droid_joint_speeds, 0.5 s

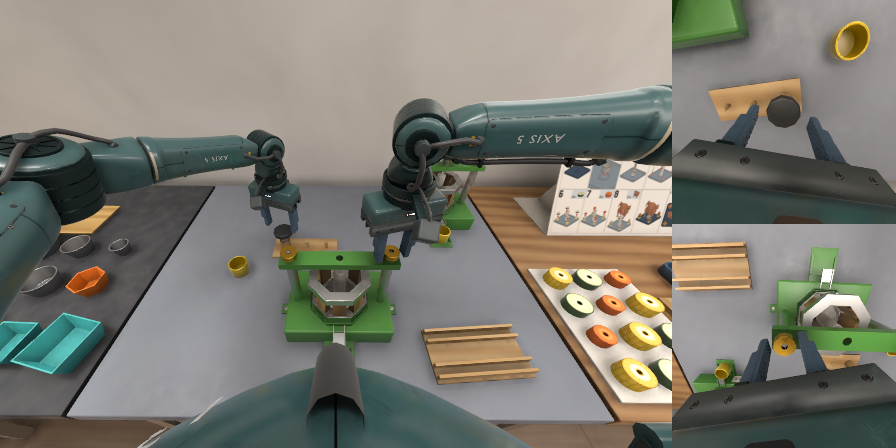R joints 108 34 -101 115 -77 83 -116, 385 -98 208, 0 0 -100, -26 97 0, 39. L joints 93 22 -108 66 -80 76 21, 572 142 100, 0 0 -100, 36 93 0, 68. Torso joints 445. Base. Head 0 43. Camera 112 0 528, 73 0 -68, 0 -100 0

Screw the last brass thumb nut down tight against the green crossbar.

[-0.02, 0.00, 0.02, -0.01, 0.00, 0.02, -0.25, 1.00, 0.00, 0.00, 0.00, 0.00, 0.00, 0.00, 0.00, 0.38, 0.000, 0.000, 0.000, 0.000, 0.00, 0.00]
